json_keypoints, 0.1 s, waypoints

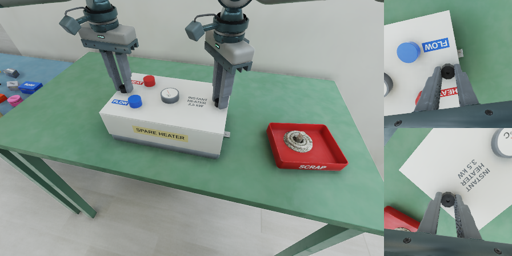R 526 -143 955, 0 0 -100, 97 25 0, 24. L 631 123 953, 1 0 -100, 42 91 0, 25. Camera 135 -12 1280, 67 -9 -73, -14 -99 0
{"right": {"points": [526.4, -143.1, 1074.8, 504.6, -148.8, 954.8, 547.6, -137.5, 954.7]}, "left": {"points": [630.3, 122.5, 1073.3, 640.3, 143.0, 953.4, 621.6, 102.6, 953.2]}}

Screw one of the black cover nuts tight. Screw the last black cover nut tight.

{"right": {"points": [526.8, -143.5, 1075.3, 518.2, -137.4, 955.4, 534.7, -149.1, 955.3]}, "left": {"points": [630.2, 123.7, 1073.7, 639.5, 126.6, 953.7, 620.1, 121.3, 953.7]}}
